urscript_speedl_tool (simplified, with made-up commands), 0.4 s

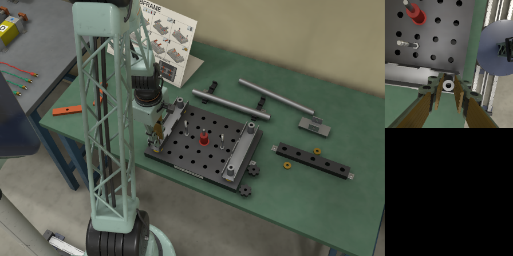R -182 1263 848, 0 100 0, -43 0 -90, 23. Base. Camera 1368, -3 82 57, 100 4 0

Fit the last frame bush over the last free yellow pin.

speedl(in_tool([0.000, 0.000, 0.000, 0.01, 0.00, 0.00]), a=5)
rq_move(206)
set_base([0.000, 0.000, 0.000])
